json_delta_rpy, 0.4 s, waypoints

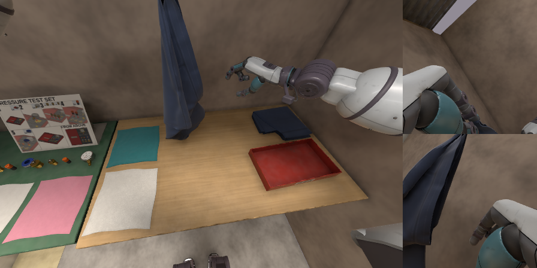R 647 -201 395, 47 43 -77, 58 51 64, 37, tips 21 18 153, 21 98 155, 9 54 93. L 636 30 686, 18 -69 -70, -18 68 -71, 0, tips 20 -47 154, 31 -64 155, 6 -61 154. Base. Camera 158 -9 695, 64 -7 -77, -12 -99 0

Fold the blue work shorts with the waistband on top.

{"right": {"position": {"x": -0.2, "y": 0.0, "z": 0.1}, "grip": 0.32, "thumb": {"thumb_x": 0.1, "thumb_y": -0.3, "thumb_z": 0.0}, "index": {"index_x": -0.8, "index_y": 0.7, "index_z": 0.0}, "middle": {"middle_x": 0.0, "middle_y": 0.0, "middle_z": 0.1}}, "left": {"position": {"x": -0.3, "y": 0.1, "z": 0.7}, "rotation": {"roll": 0.0, "pitch": -0.1, "yaw": 0.0}, "thumb": {"thumb_x": 4.5, "thumb_y": -33.2, "thumb_z": -14.3}, "index": {"index_x": -3.2, "index_y": 23.5, "index_z": -10.9}, "middle": {"middle_x": 0.7, "middle_y": 9.3, "middle_z": -4.8}}, "base": {"forward": 0.2, "left": 0.0, "turn_left": 0.0}}
